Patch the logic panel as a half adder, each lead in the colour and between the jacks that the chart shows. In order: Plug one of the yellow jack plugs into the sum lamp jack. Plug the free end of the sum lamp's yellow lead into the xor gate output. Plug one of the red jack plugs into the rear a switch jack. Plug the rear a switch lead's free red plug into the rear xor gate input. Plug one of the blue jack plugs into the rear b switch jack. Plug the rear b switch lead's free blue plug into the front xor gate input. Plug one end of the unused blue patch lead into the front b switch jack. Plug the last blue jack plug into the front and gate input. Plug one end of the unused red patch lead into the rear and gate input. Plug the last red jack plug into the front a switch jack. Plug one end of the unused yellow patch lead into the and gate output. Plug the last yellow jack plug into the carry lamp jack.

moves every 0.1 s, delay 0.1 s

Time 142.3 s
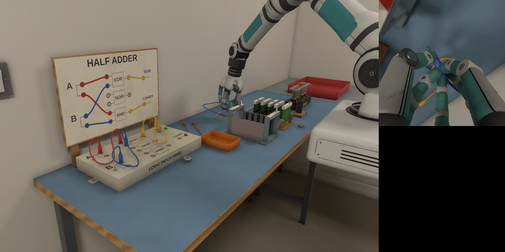C520 R548591563486599507440486579019t500474650i508499645m507511649r493511649l492499645e592471483

hold
hold
Rt500519494i485502489l516502489
Rt500530486
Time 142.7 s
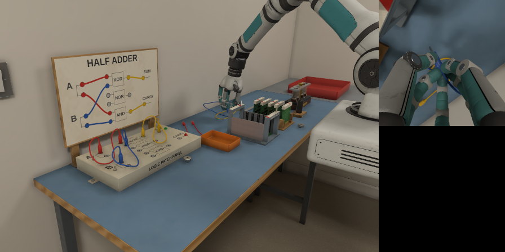C520 R548591563486599507440486579018t500476651i508499645m507511649r493511649l492499645e592471483

Rt500526488
Rt500515492i483501488l517501488
Rt500513492i486501491m496492496r503492496l515501490
Rm496490495r504490495
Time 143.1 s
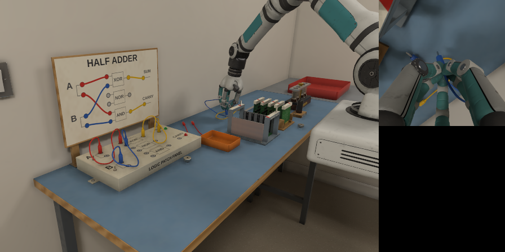C520 R548591563486599507440486579007t500492646i507501643m507512649r493512649l493501644e592471483

hold
hold
hold
R501496500
R500493501
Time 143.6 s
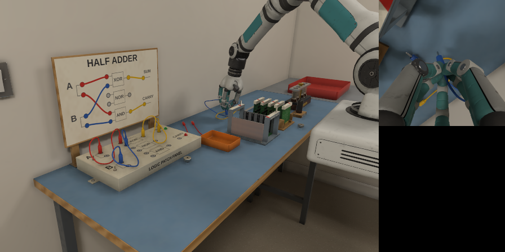C520 R548591563486599507440486579006t500493646i507501644m507511649r493511649l493501644e592471483

R499489501499500499500
R499485501499500498500
R499480502499500498500
R498475502499500498500
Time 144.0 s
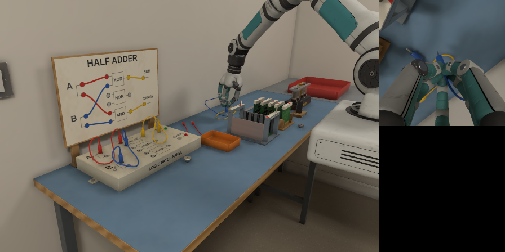C520 R547586564488599506440488579006t500493646i507501644m507511649r493511649l493501644e592470482

R498471503499499497500
R498468503500499497500
R498463503501499498500
R499458503501498499500
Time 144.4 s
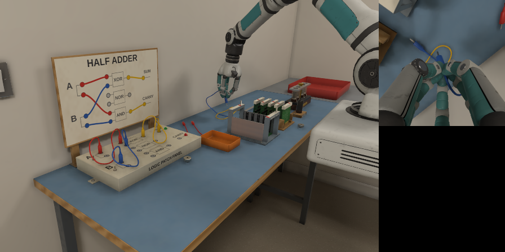C520 R546574565492600505439491579006t500493646i507501644m507511649r493511649l493501644e593467479

R499455503502498499500
R498452504502497499500
R498448504503497499500
R498445504504496499500
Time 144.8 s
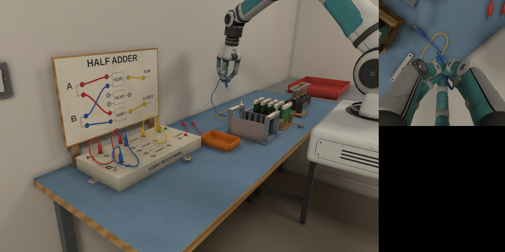C520 R545554567493599508436490576006t500493646i507501644m507511649r493511649l493501644e594462475

R499444502505496500500
R500445502506495501500
R500445502507495502500
R500446502507494503500
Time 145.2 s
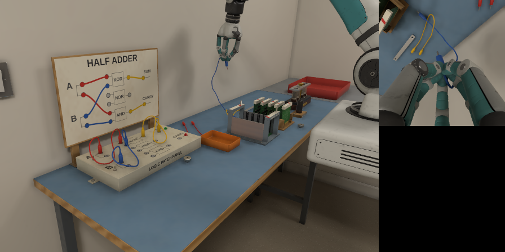C520 R545531569492598515431483571006t500492646i507501644m507511649r493511649l493501644e597456469

R501448501508494503500
R501451501508495502500
R501454501507495502500
R500459501507495502500
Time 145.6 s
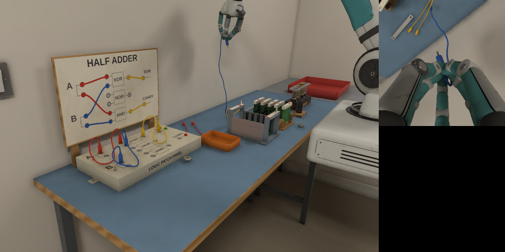C520 R544509570486596525427473562006t500492646i507501644m507511649r493511649l493501644e600452463

R501464500506496502500
R501467500506496502500
R501472500505497502500
R501476500504498501500
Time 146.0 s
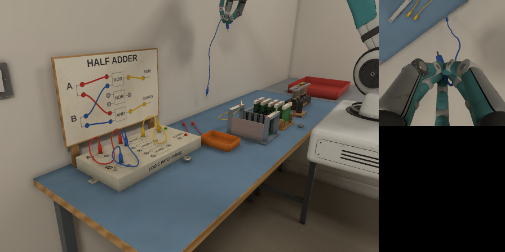C520 R544494571482593533424466555006t500492646i507501644m507511649r493511649l493501644e602449460

R501480500503498501500
R501484500503498501500
R502489500
R501492500502499500500
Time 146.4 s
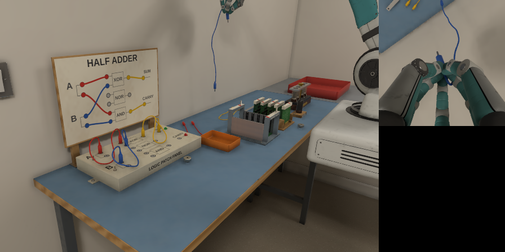C520 R544487571480591536423462551006t500492646i507501644m507511649r493511649l493501644e602449459

R501495500
hold
hold
hold
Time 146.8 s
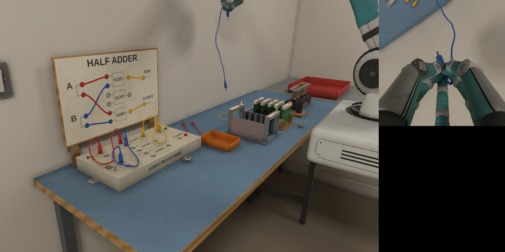C520 R544485571480591537422462550006t500492646i507501644m507511649r493511649l493501644e602449459

hold
hold
hold
hold
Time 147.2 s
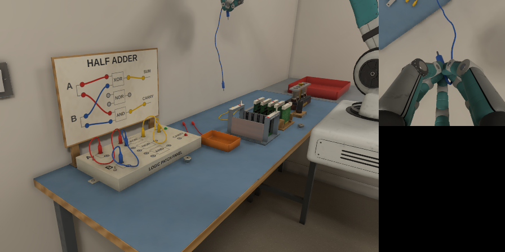C520 R544485571480591537422462550006t500492646i507501644m507511649r493511649l493501644e602449459

hold
R500499496500499500500
R498499492500498499500
R496499487500496499500
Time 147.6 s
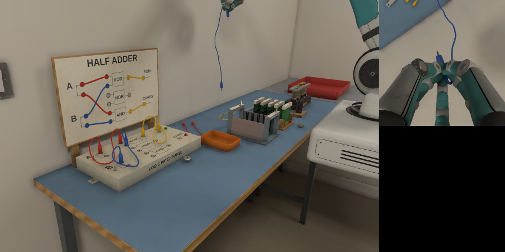C520 R544485571479591537422462549006t500492646i507501644m507511649r493511649l493501644e603448458

R495500483500494498500
R494500478500492497500
R492500473500490496500
R489500468500488496500
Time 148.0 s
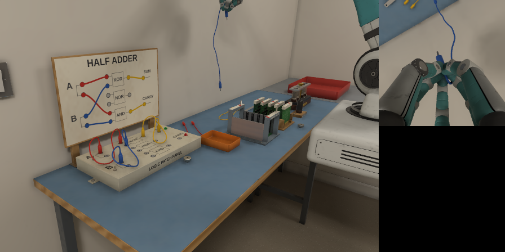C520 R541486563479591535416465541006t500492646i507501644m507511649r493511649l493501644e604445452

R487500463499487496500
R486501458499485495500
R485501454500483495500
R484501448500482495500
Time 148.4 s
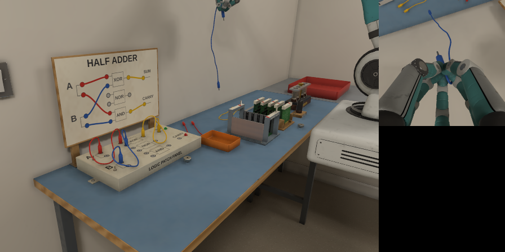C520 R535487547479593530407471523006t500492646i507501644m507511649r493511649l493501644e606441443

R484502443499482495500
R485503440499482495500
R486503439499482495500
R488503438498483496500
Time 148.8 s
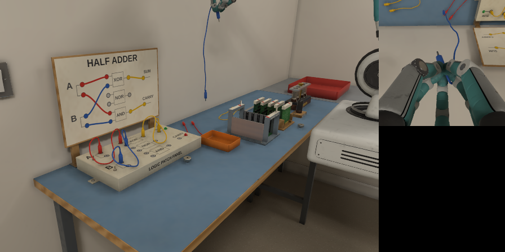C520 R528488522479594525402478497006t500492646i507501644m507511649r493511649l493501644e611438431

R490504438497485496500
R493504439497487496500
R495505439497488497500
R497505438497489497500
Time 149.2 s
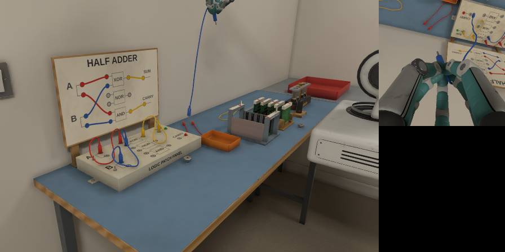C520 R524490495480596518404484477006t500492646i507501644m507511649r493511649l493501644e619437422

R499506437497491497500
R500506438497493497500
R502506439496494498500
R503507441496495498500
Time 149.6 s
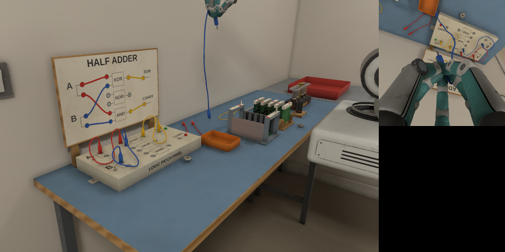C520 R523493468482598513407488465006t500492646i507501644m507511649r493511649l493501644e628437417

R503509443496495498500
R502511448496495497500
R502513453496496497500
R502515459497496498500
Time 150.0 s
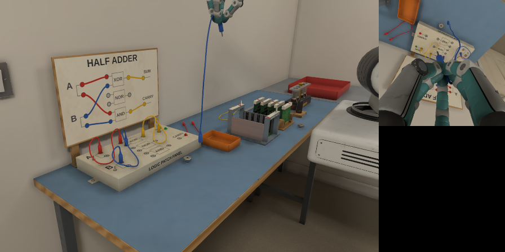C520 R524497444485599507410490459006t500492646i507501644m507511649r493511649l493501644e633437417

R502517463497496498500
R502519469497496497500
R502521474497496497500
R502523479498496497500
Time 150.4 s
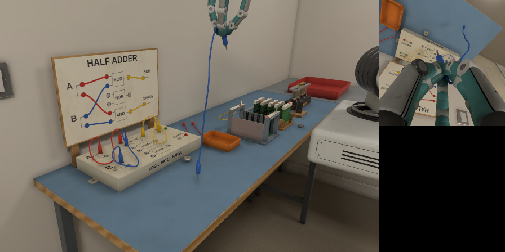C520 R525505429489599503412492454006t500492646i507501644m507511649r493511649l493501644e633437419

R502525484499497497500
R502527490499497497500
R501529495499497498500
R498530499499497498500
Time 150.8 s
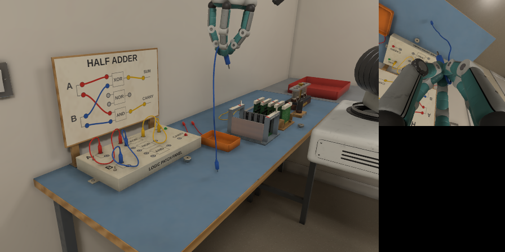C520 R525517422493600501414495450006t500492646i507501644m507511649r493511649l493501644e630437419

R494530501498497499500
R489530504498498500500
R485530505498498501500
R481529506498498502500
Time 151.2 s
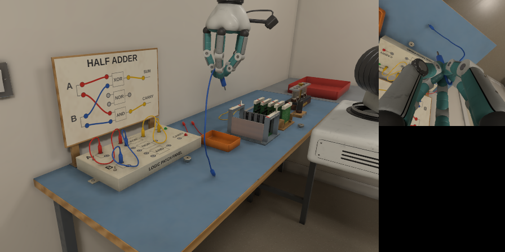C520 R522530423495600499416495447006t500492646i507501644m507511649r493511649l493501644e621437420

R476528506497498503500
R471527507496499504500
R466527508496499505500
R461526509496499506500
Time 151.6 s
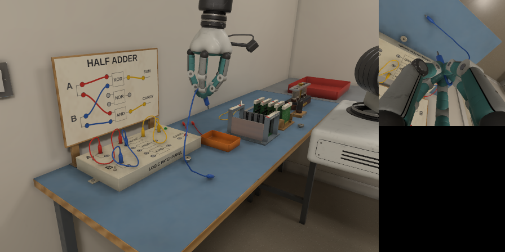C520 R510543425491599494417489445006t500492646i507501644m507511649r493511649l493501644e606438421

R458525509495499507500
R456525510495500507500
R455526510495500508500
R456526510495500508500
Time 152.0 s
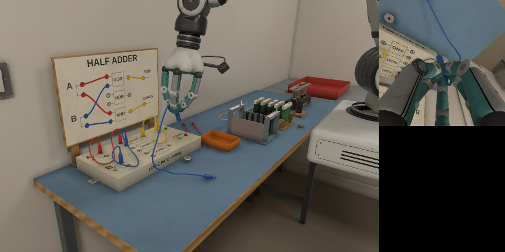C520 R491554429483598487419478445006t500492646i507501644m507511649r493511649l493501644e588444425

R459526509495500508500
R464524508496500507500
R469522507497500506500
R474520505497500505500
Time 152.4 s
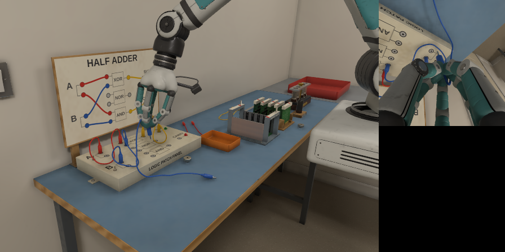C520 R474566432474595481422467447006t500492646i507501644m507511649r493511649l493501644e573452429

R478519504497500505500
R484517504498500504500
R488514504499501503500
R493512502499501502500
